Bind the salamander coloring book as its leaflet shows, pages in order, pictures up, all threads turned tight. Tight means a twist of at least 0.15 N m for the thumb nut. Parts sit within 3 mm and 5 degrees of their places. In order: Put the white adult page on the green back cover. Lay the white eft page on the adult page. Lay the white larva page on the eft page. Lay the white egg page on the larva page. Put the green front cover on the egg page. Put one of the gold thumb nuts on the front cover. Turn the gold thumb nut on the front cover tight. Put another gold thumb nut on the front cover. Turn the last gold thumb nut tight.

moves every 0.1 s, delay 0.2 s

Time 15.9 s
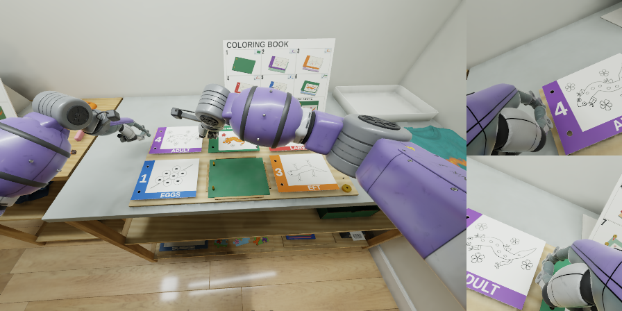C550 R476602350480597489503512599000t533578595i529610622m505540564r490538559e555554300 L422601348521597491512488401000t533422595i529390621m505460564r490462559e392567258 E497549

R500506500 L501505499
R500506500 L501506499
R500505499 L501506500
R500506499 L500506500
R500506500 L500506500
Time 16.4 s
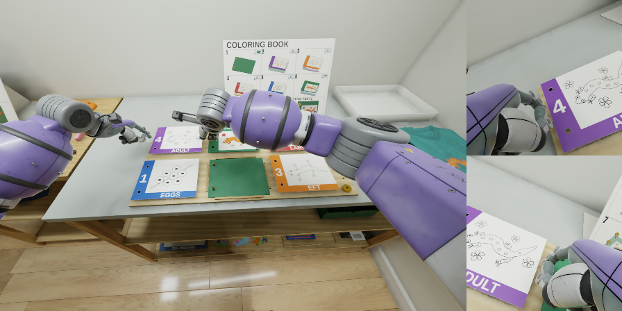C550 R476604350480597489503512599000t533578595i529610622m505540564r490538559e555555300 L422603347521597491512489401000t533422595i529390621m505460564r490462559e392568257 E497549

R500506500500501500500 L500506500
R499506500 L500506500
R500506500 L500506500
R500506500 L500506500
R500506500 L500506500
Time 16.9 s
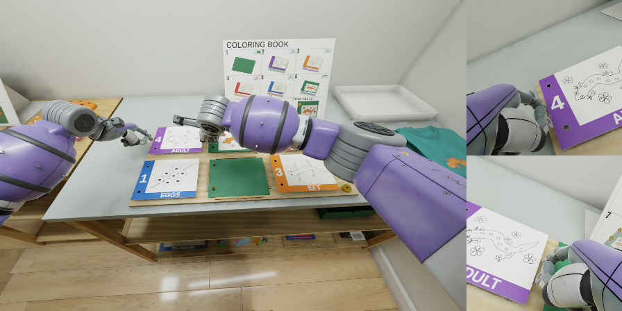C550 R476607350480597489504512599000t533578595i529610622m505540564r490538559e555556299 L422606347521597491512489401000t533422595i529390621m505460564r490462559e393569257 E497549

R500506500 L500506500
R500506500 L500506500
R500500500 L500500500
hold
hold
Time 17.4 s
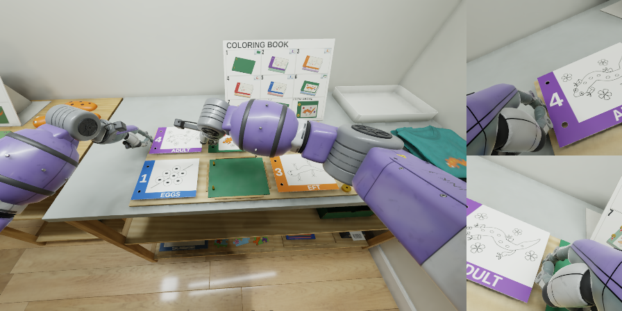C550 R476609350479597490504511599000t533578595i529610621m505540564r490538559e555558299 L422609348521598492512490401000t533422595i529390621m505460564r490462559e393570257 E497549

hold
hold
hold
R498500500i499500500 L501500500499500499500
R497500500 L503500500
R496499501 L505500500
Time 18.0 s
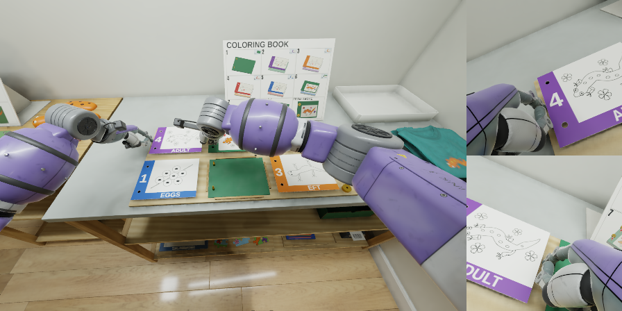C550 R476608350480597489504512599000t533578595i529610622m505540564r490538559e555557299 L422608347521597491512489401000t533422595i529390621m505460564r490462559e393570256 E497549

R496499502500499500500 L505500501
R497497501 L503498501
R498494500i502500499 L502495501
R498490499 L501490500
R498487499 L501487500
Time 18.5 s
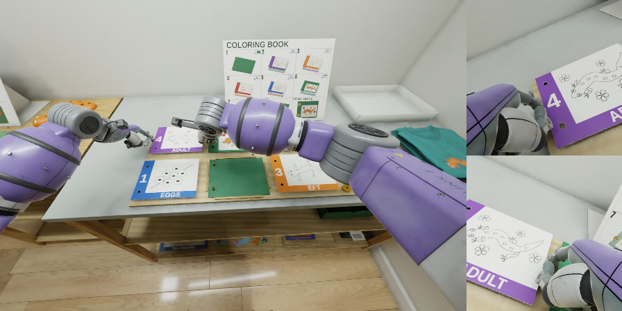C550 R475608350480597489503512599000t533578595i527610621m505540564r490538559e553557299 L424608348521597491513488402000t533422595i527390621m505460564r490462559e394570257 E497549

R498486499i503499500 L501486500
R499487500i503498501 L501487500i503500500
R499492500i504498501 L501492500
Ri504498501
Li504501500
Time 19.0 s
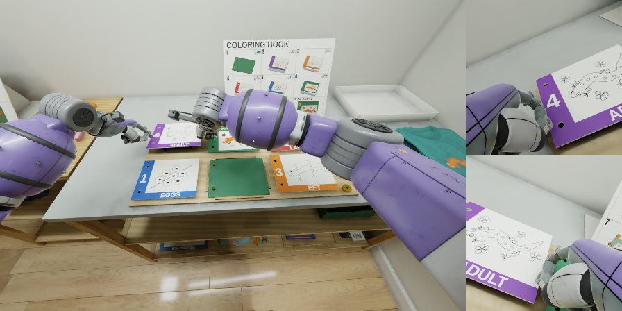C550 R474602350480597489504512599000t533578595i527610621m505540564r490538559e553555300 L424602348521597491513488402000t533422595i527390621m505460564r490462559e393568258 E497549

Ri504500500
R499499499 L502499499
R504497495 L507498496i504501500
R510496491i504500500 L513496491
R517497486 L520497486i504501500
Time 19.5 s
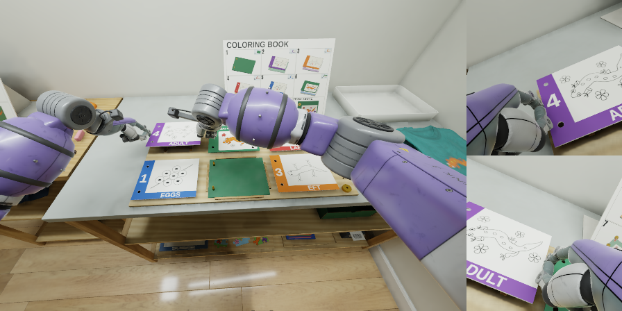C550 R475602350480597489504512599000t533578595i528609621m505540564r490538559e553554300 L424601348521597491513488402000t533422595i528390621m505460564r490462559e393568258 E497549

R523498481e529500495 L526498481i504501500
R530499476e537500492 L534499476
R535499473e541501488 L539500472
R538500470e544502485 L542500470
R538500470e542500483 L541499471
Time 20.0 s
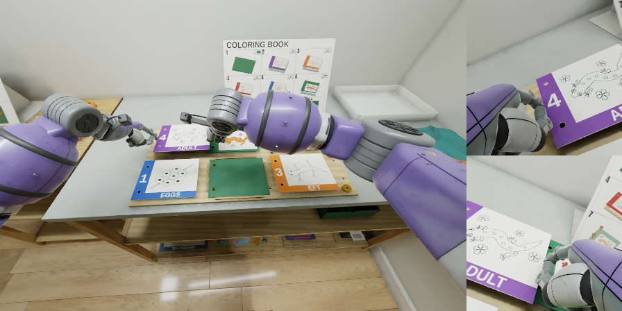C550 R485600343480597490504511599000t533578595i529610621m505540564r490538559e566555298 L433600340521597491513488402000t533422595i529391621m505460564r490462559e392569255 E497549

R538501469e542499480 L542500470i504501501
R538499470e541497477 L542499470
R539500470e541495475 L542500470
R538500470i503499500 L542500470i504500500
R538500470 L542500470
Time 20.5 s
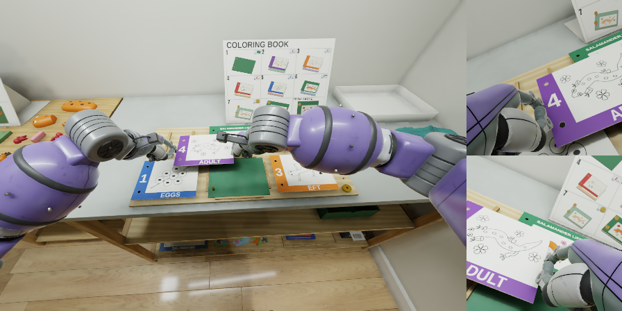C550 R505600328480597490504511599000t533578595i529610621m505540564r490538559e587555288 L453600325521597491513488402000t533422595i529390622m505460564r490462559e396574254 E497549

R536500471 L540499471i503499499
R531501475 L535500475i503500499
R525502479 L529502480
R517505485 L520505486
R509508491i503500501 L512507491
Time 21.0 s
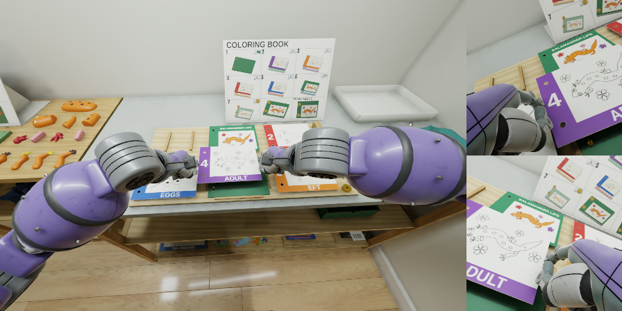C550 R523600314480597490504511599000t533578595i529610621m505540564r490538559e605551273 L472600311521597491513488402000t533422595i529390621m505460564r490462559e405582257 E497549

R503506496 L506506496
L503503498
Ri503498500
Ri502496501 Li502501501
Ri503497500 L502500500
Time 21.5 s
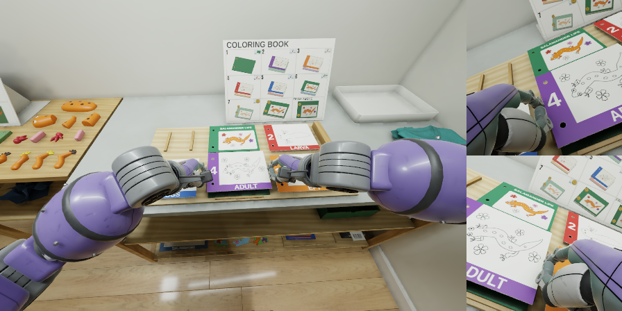C550 R529603310480597489504512599000t533578595i529611622m505540564r490538559e610550267 L477602307521597491513488402000t533422595i529390621m505460564r490462559e408585257 E497549

Ri503501499
Ri503501499
Ri503502499 Li503500500
hold
hold
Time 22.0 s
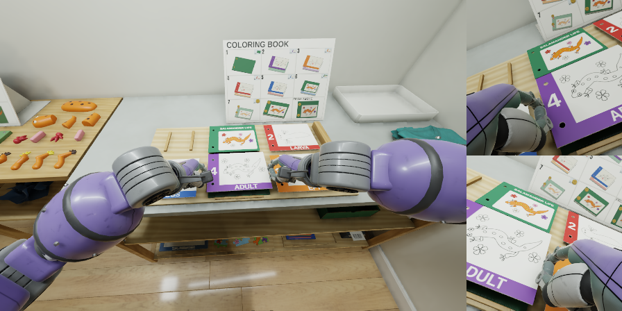C550 R529603310480597489504512599000t533578595i529610621m505540564r490538559e610550267 L477602307521597491513488402000t533422595i528390622m505460564r490462559e408585257 E497549

hold
hold
Li503501499
R498501499i503499500 L501501500
R498502499 L501503501i504500499
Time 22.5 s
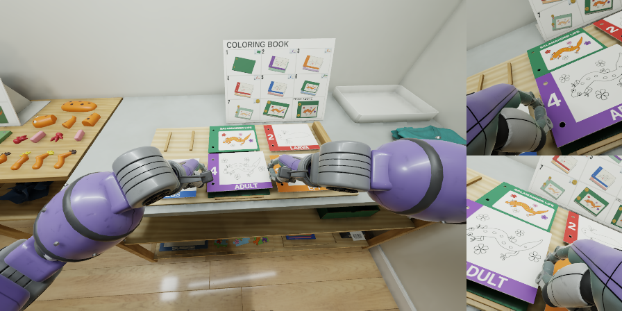C550 R529603310480597489504512599000t533578595i529611621m505540564r490538559e610550267 L477602307521597491513488402000t533422595i529389622m505460564r490462559e408585257 E497549

R498503499500500501500i503499501 L500504502i504501500
R498504500i503499501 L501504501
R498504500 L501504500
R498505499i503499500 L501505500i503502501
R498505499i503500500 L501505500i502502501e497498499
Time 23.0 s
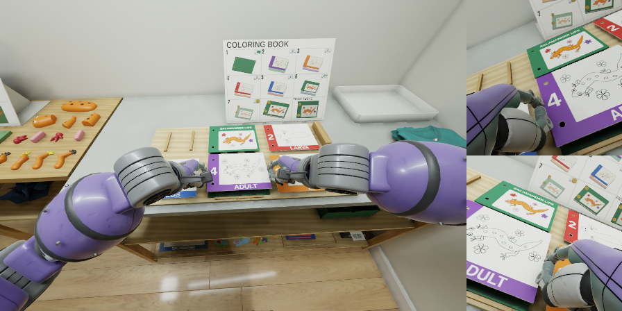C550 R529604309479597489505512599000t533578595i529611621m505540564r490538559e610551267 L477603307521597491513488402000t533422595i529390621m505460564r490462559e408585256 E497549

R498505500 L502505499
R498505500 L502505499i503500500
R499505499i503498500 L501505500i503499500
R500504499 L500504500
R502502499 L498503500
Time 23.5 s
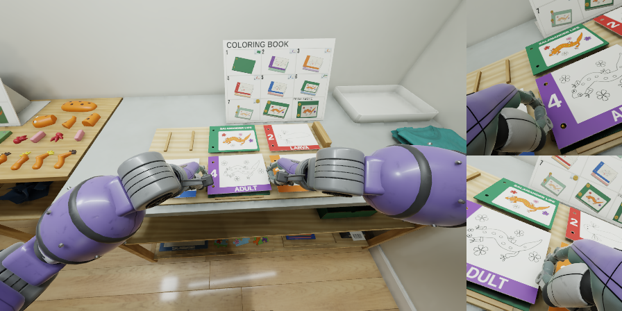C550 R528606310479597489505512599000t533578595i529611621m505540564r490538559e610552267 L477606307521597491513488402000t533422595i529392622m505460564r490462559e407585255 E497549

R503500499 L496501499
R505499500 L495499499
R505498500 L495497500500501500500i501500499
R504496500i499500500 L496496500i499500500
R502495500i497500500 L498495500i498499500
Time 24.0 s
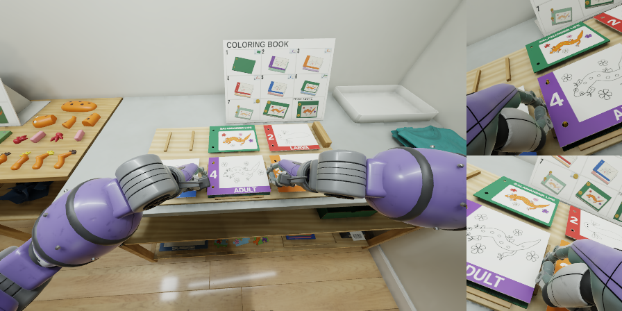C550 R530607309479597489504512599000t533578595i531610621m505540564r490538559e611552265 L476607307522597491512488402000t533422595i531391622m505460564r490462559e406584254 E497549

Li498499500
Li498500500
hold
hold
R502492500e501492501 L503492500
R505484501 L507485501
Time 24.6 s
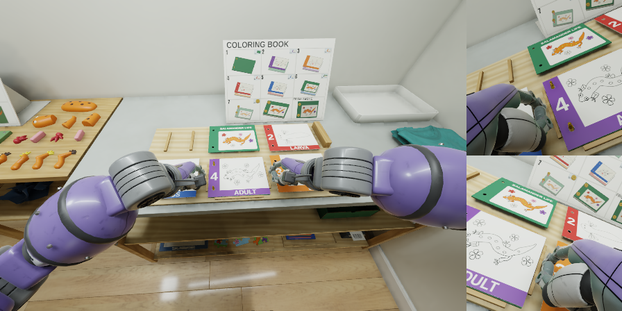C550 R531606309479597489504512599000t533578595i529609621m505540564r490538559e612550264 L475605307521597491512488401000t533422595i529390621m505460564r490462559e405584254 E497549

R517483502 L519485502
R530489502 L532491502
R542493503 L544495503
R549497503500499499500 L550498503
R552499503 L552499503e548504525
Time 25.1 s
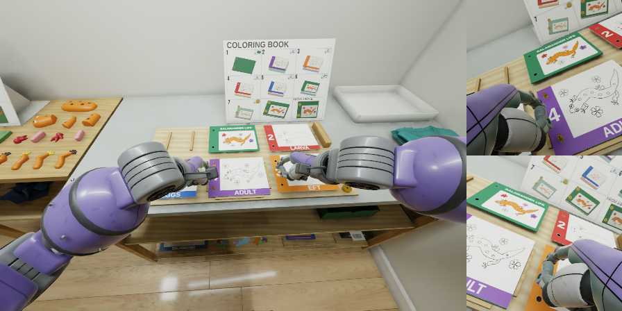C550 R537600310479597489504512599000t533578595i529609621m505540564r490538559e616544259 L482600307522597490512488401000t533422595i529390621m505460564r490462559e413585261 E497549

R553499504 L553499503e549500523
R553500504 L554499504e545493524
R551500504 L553500504e538484527
R545500503 L545500503e529478528
R539500502 L538501502500499500500e524477525
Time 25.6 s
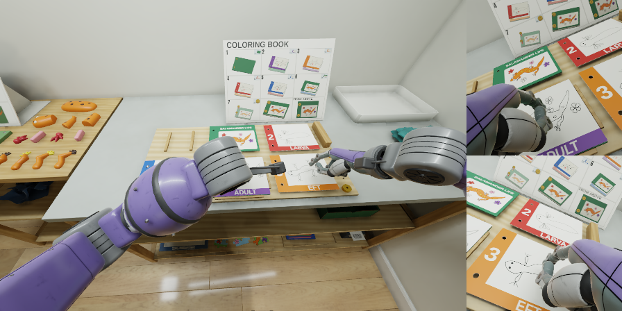C550 R563599312480597489503512599000t533578595i529609621m505540564r490538559e624532239 L509599309521597490512487402000t533422595i529390621m505460564r490462559e437586273 E497549

R527504502 L527504502e516482517
R518507501 L519507501e509486511
R509506501 L509506501e503493505
hold
hold
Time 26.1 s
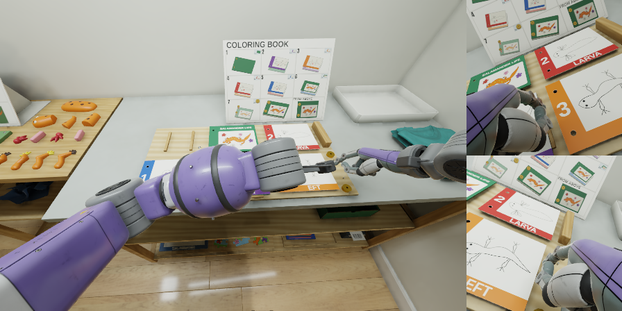C550 R581601313480597489503512599000t533578595i529609621m505540564r490538559e625527231 L526601310521597490513488402000t533422595i529390621m505460564r490462559e448576284 E497549

hold
R499505499 L501505499
R498510498 L501510499
R498514497 L501513499501501500500
R499513498 L500512500
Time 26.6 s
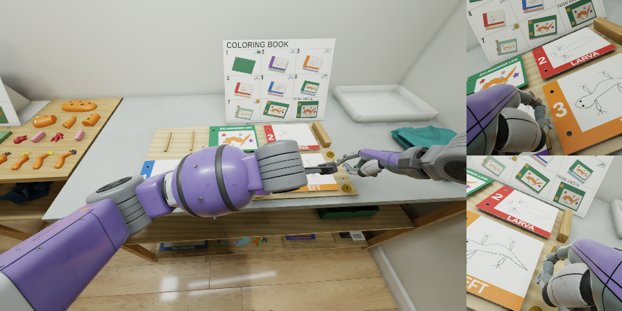C550 R582601313480597489503512599000t533578595i529609621m505540564r490538559e625527231 L527602310521597490513488402000t533422595i529390621m505460564r490462559e448576284 E497549

R500512499 L500510500
R500510499 L500508500
R498506500 L502505500
R496501500 L503502500
R495500500 L504500500
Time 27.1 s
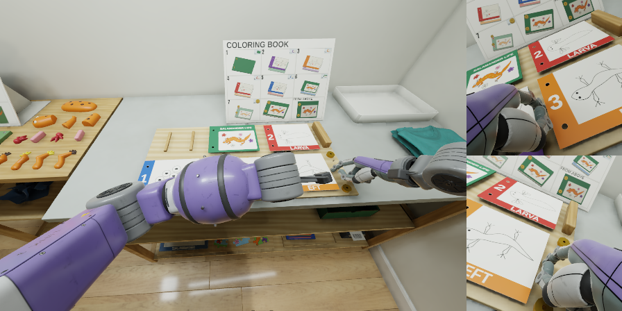C550 R581608312480597489503512599000t533578595i529609621m505540564r490538559e625529233 L527608310521597491512488401000t533422595i529390621m505460564r490462559e447578282 E497549

R495499500 L503499501
R496497500i501501500 L503497500i501500500
R498494500 L502494500i502500500
R499490500i503500500 L502490500i503500500
R498488500 L501487500
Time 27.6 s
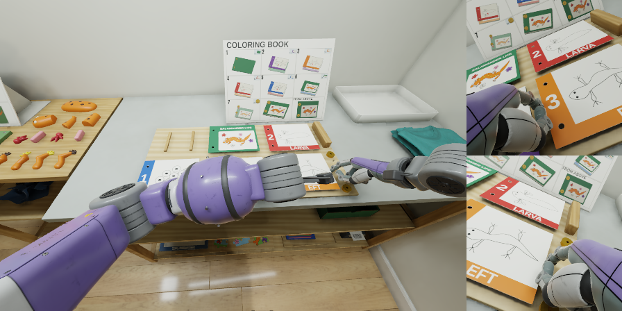C550 R579608312480597489504512599000t533578595i527610621m505540564r490538559e625529233 L529608310521597491512488401000t533422595i527390621m505460564r490462559e449578282 E497549

R498487500 L501486499i504501500e501493506
R499487499i504499500 L501487499
R499492499 L502491499
Li504501500
Ri504499501 L501499500
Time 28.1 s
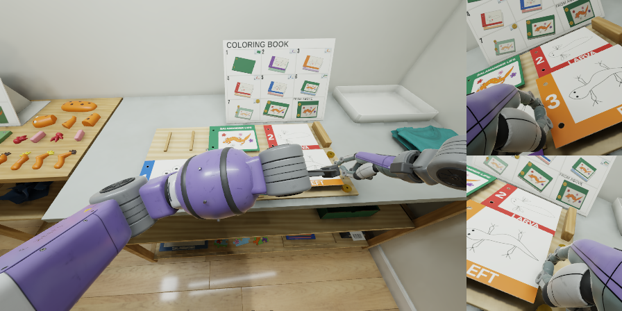C550 R579602312480597489504512599000t533578595i527610621m505540564r490538559e625528231 L528602310521597491513489401000t533422595i527390621m505460564r490462559e450576284 E497549

hold
Ri505498501 Li504500500
Li505500500
hold
hold
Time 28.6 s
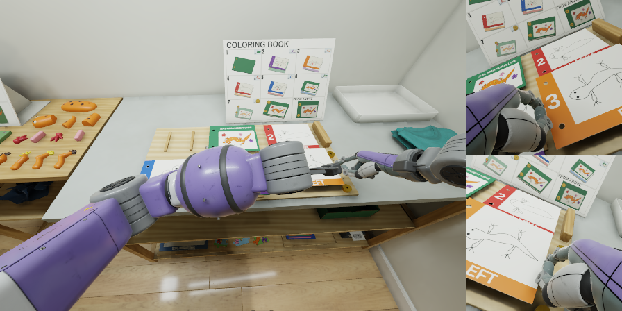C550 R579602312480597489504512599000t533578595i528610622m505540564r490538559e625527231 L528601310521597491513488402000t533422595i528390621m505460564r490462559e450576285 E497549

Ri505499499
Li504502501
R493498500i505500499 L497498499
R485497500 L490497499e487496502
R475497499 L479497498e475490505
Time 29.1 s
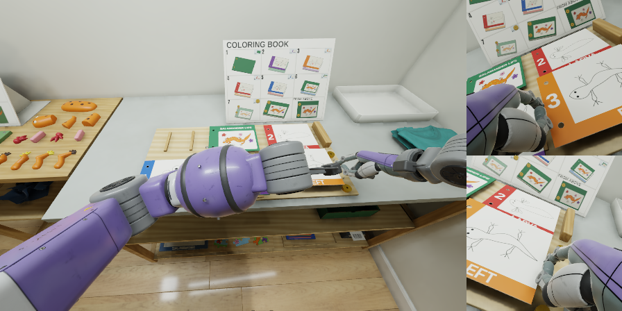C550 R579602312480597489504512599000t533578595i529609621m505540564r490538559e625527231 L528601310521597491513488402000t533422595i529389621m505460564r490462559e450576285 E497549

R466498498 L470498497i505500500e465487505
R457499496 L462499497i505500499e456484503
R451499496i503499500 L456499497i505500499e451487496
R448499496 L452499496i505500499e449491488
R446499496500497501500 L450500496499501499500i504502500e448494481
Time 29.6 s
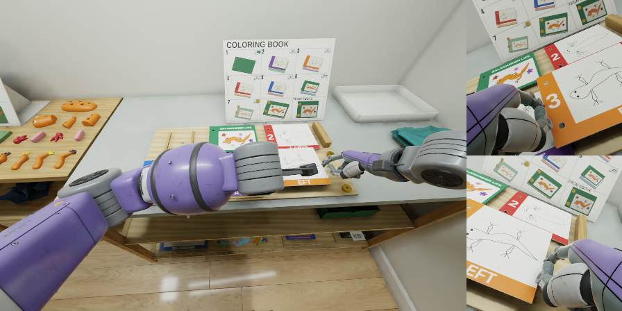C550 R570601311480597489505512599000t533578595i529610621m505540564r490538559e624531237 L518601309521597492513489402000t533422595i529390622m505460564r490462559e436571286 E497549

R446499495i503499501 L451500496e449492478
R447499496e480523544 L452499496500501500500e451490476
R452500496e478521542 L457499496i504502501e457489475
R458500496i504500500 L462500497i504502501e463489475
R469503497 L474503498e474494479
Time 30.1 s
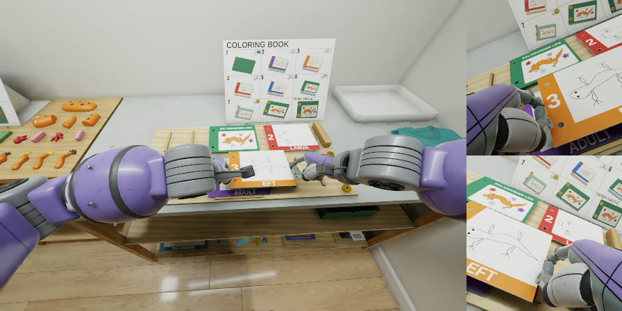C550 R542600309480597489504512599000t533578595i528609622m505540564r490538559e618542255 L491600308521597492514489402000t533422595i529390621m505460564r490462559e411567277 E497549

R479506498 L483506498i504501500e484500483
R488507499i505500500 L492507498e492503489
R494504499
R497501499i505500500
Ri505500499 Li504500500
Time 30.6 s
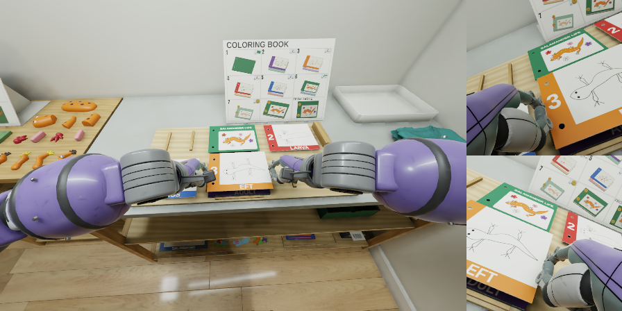C550 R529602309480597489504512599000t533578595i528610622m505540564r490538559e611549267 L478602307521597492514488402000t533422595i529391621m505460564r490462559e398565268 E497549

Ri505501499
R498501499i505500499 L502500499
R498502499500498500500i505498500 L502502499
R498503499i505497501 L502503499
R498504500i505497501 L502503499i503501500
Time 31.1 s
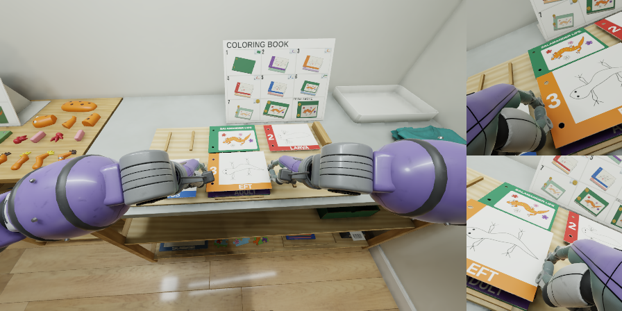C550 R529602308480597489504512599000t533578595i529612620m505540564r490538559e611549267 L477603307521597492514488402000t533422595i529390621m505460564r490462559e398565267 E497549

R498504500 L503504499
R498505499 L503505499
R498505499 L503505499
R498506499 L502505499
R498505500i504499500 L502505500i504502501
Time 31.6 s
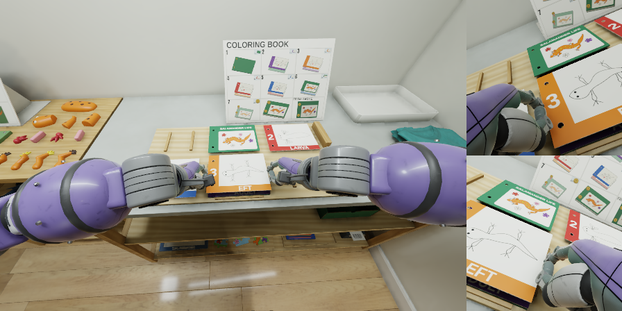C550 R529604308480597489503512599000t533578595i529610621m505540564r490538559e610550267 L478605307521597492514489402000t533422595i528390621m505460564r490462559e398566267 E497549

R498505499 L502505500
R499504500 L501503499
R502502500 L498502499
R504500500 L496500499i505501500
R505499500 L496499499
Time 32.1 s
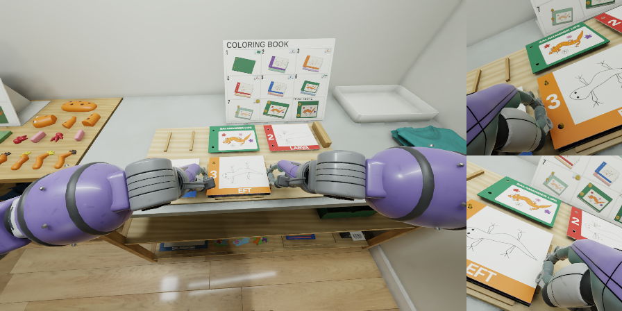C550 R529607308480597489503512599000t533578595i529609621m505540564r490538559e610551266 L477607307521597492514489402000t533422595i528390622m505460564r490462559e398567266 E497549

R504497500i501500500 L496497499i502501500
R503495500i501500500 L497495500
Ri498501500 L498495500500500500500i498500500
R501498500i497501500 Li496499500
Ri496501500
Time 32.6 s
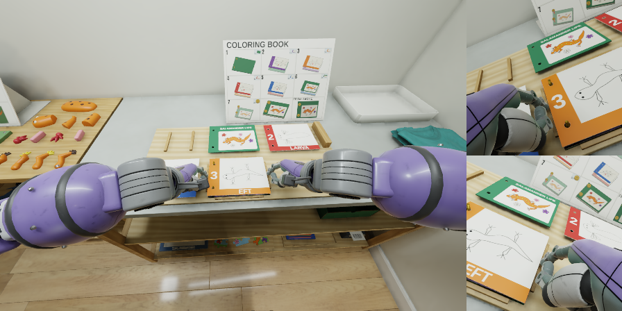C550 R531606308480597489502512599000t533578595i533609621m505540564r490538559e612550265 L475606307521597491513488402000t533422595i533392622m505460564r490462559e396566264 E497549

hold
hold
R501494502 L502494502
R504486504 L504486504
R512484511500500498500 L513484511
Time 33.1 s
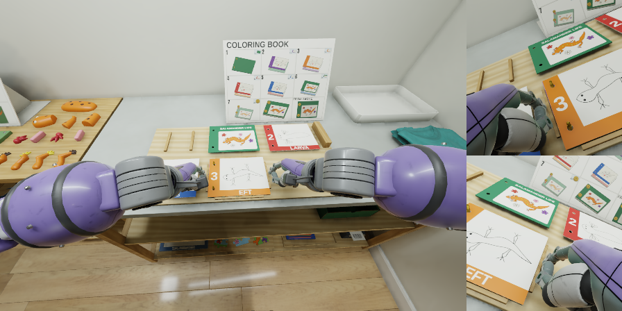C550 R531605308480597489502512599000t533578595i529610621m505540564r490538559e612549264 L475605307521597491513488402000t533422595i529391622m505460564r490462559e396565264 E497549

R522488520499500496500 L523488519
R532493529499500495500 L534494528e534502532
R538496535499500495500 L539498534
R540498537499500494500 L542499536
R540498537499500494500 L542500536500500500500
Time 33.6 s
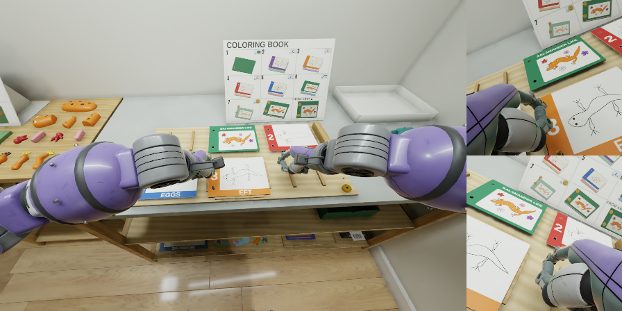C550 R539600316485598488502513599000t533578595i529610621m505540564r490538559e614545263 L484600314521597491513488402000t533422595i529391622m505460564r490462559e405565274 E497549

R540498537500500494500e500493502 L542500537
R540498538500501494500e498493506 L542500537
R541498538500501493500 L544499537
R540499537500500493500 L543500536e547489517
R537499534500500494500 L539500534
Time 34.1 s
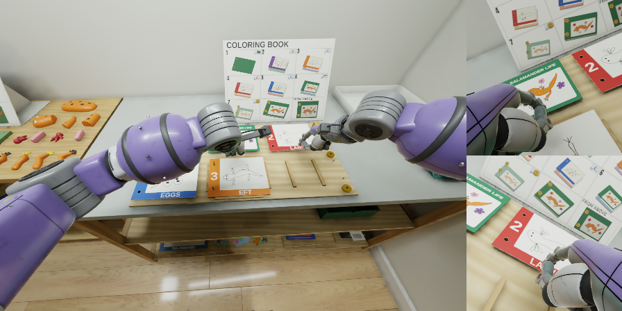C550 R560599335495599486504514599000t533578595i529610621m505540564r490538559e615541263 L505600332521597490513487402000t533422595i529391622m505460564r490462559e428565288 E497549

R532499530500500495500 L534500530501500500500
R524503523500500497500 L526504523
R517506516500500498500 L517507515
R509506508 L508507509
hold
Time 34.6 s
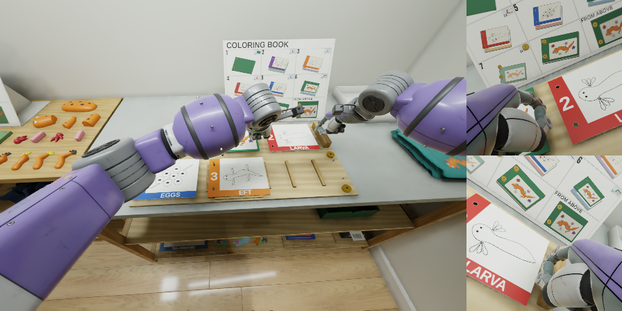C550 R578599351503599485505515599000t533578595i529610621m505540564r490538559e612541268 L524600348521597490513487402000t533422595i529391622m505460564r490462559e450560293 E497549

hold
R500500500
L501501500
R500504499 L501504500
R499509498 L501508499
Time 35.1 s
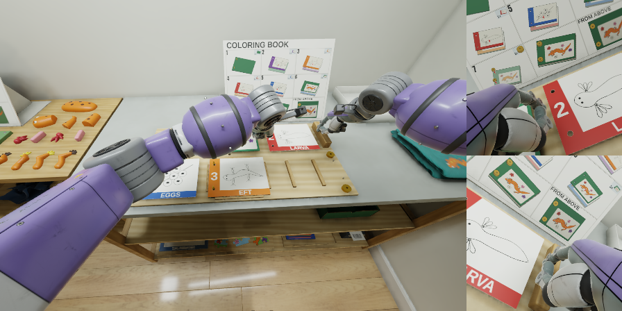C550 R580600353504599485505515599000t533578595i529610621m505540564r490538559e611541269 L526602350521597491513488402000t533422595i529391622m505460564r490462559e453560293 E497549

R499513498500501500500 L501512499
R500514498 L501513499
R500512499 L500511500
R500510500 L500509500500501499500
R499506500 L502506500
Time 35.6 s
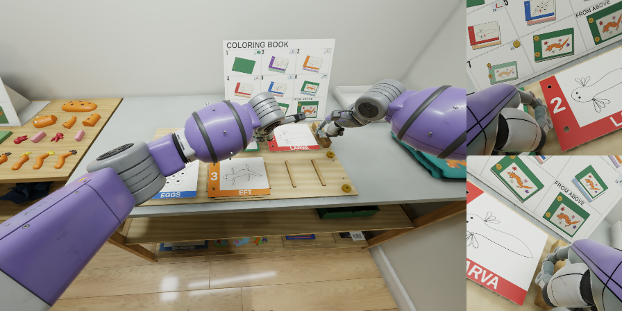C550 R580605352504599485506515599000t533578595i529610621m505540564r490538559e611543269 L527606350521597491513488402000t533422595i529391622m505460564r490462559e454562292 E497549

R497502500 L503503500500500500500
R496500500 L505501500
R495500500 L505500500
R496498500 L504498500i501500500
R497495500 L502496500
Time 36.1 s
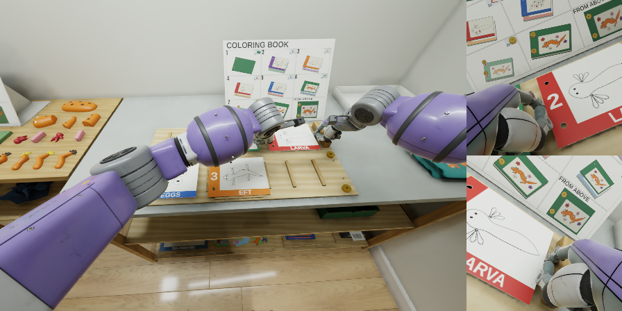C550 R580607352504599485506515599000t533578595i528610621m505540564r490538559e611544269 L528608350521597491512488401000t533422595i529390622m505460564r490462559e455563292 E497549

R498491500i503499500 L501491500
R498488500 L501487500
R499486500 L501486500i503501500e498492504
R499487500i504500500 L502486500e498492504
R498490500 L501490500e499494503
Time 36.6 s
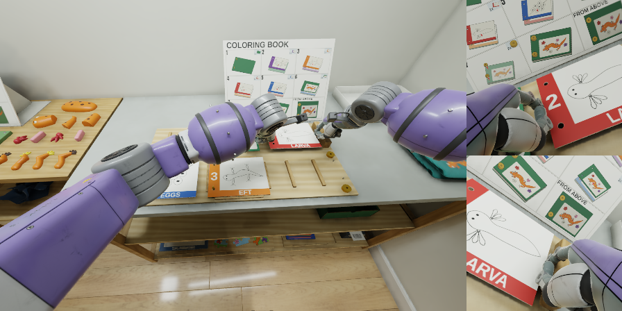C550 R579604352504599485507515599000t533578595i527609621m505540564r490538559e611543269 L528606350521597491513488402000t533422595i527390621m505460564r490462559e455562292 E497549

R498495500i504500500 Li504500500
L502498500
Ri504500500
Li504501500
hold
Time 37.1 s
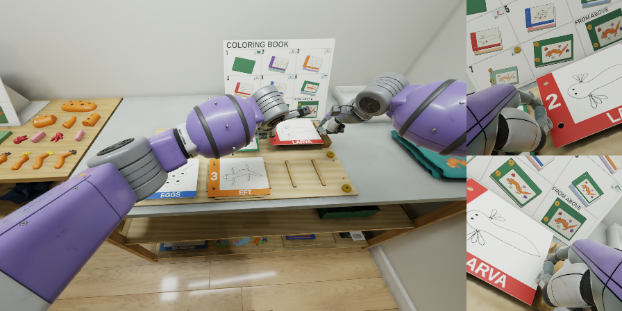C550 R579600352504599485507515599000t533578595i528610621m505540564r490538559e611542269 L528602350521597491513488402000t533422595i528389621m505460564r490462559e455560294 E497549

R494498497 L498496496i504502500
R488495492 L492494491
R480494484 L483494484
R472496477i504499500 L476496478i504501500
R465499471e503499496 L469499471
